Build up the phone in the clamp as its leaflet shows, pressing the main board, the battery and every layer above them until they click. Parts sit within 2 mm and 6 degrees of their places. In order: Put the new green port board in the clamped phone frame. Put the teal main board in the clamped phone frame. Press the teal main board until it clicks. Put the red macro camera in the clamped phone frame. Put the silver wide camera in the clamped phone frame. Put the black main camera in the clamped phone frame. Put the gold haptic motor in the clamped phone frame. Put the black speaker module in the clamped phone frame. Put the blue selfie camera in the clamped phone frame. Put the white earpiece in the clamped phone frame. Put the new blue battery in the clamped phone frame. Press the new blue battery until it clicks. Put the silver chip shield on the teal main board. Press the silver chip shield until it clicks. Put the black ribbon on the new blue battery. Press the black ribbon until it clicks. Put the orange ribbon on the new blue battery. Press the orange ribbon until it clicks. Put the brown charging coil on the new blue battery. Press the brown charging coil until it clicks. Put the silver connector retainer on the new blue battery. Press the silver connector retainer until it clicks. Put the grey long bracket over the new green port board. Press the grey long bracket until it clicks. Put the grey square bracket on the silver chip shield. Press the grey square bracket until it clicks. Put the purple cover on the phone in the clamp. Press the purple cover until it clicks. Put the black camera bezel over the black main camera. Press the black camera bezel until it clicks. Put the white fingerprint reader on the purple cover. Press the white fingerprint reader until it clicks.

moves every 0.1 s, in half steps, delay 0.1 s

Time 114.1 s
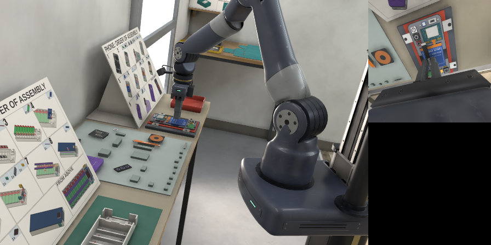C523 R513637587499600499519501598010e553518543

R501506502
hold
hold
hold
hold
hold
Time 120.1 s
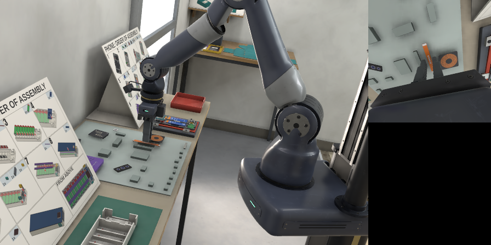C523 R489641543500600500520500598017e540517522

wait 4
R501500502
hold
hold
hold
R502506499
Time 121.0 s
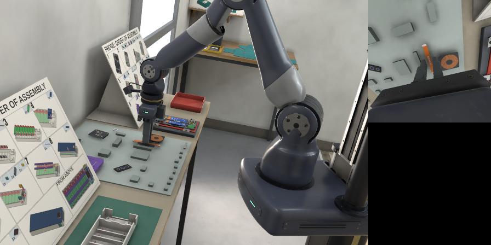C523 R489641543500600499519501598017e540517522

R502512499
R502510499
hold
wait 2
R501500502500500500497
hold
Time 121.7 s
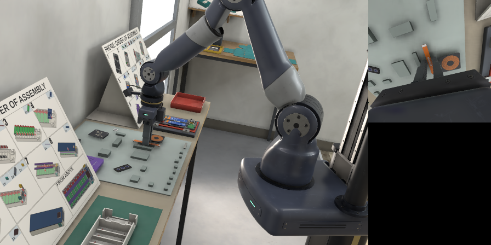C523 R490643543500600499519501598016e539518522

R500498500500500500497
hold
R502498499500500500497
hold
hold
hold
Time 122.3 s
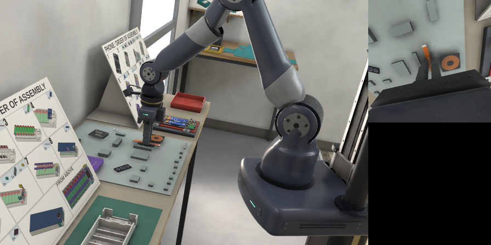C523 R490643543500600499519501598010e539518522

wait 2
R503476505
R508454516
R523456545
R536472575
R541488590
R544496594
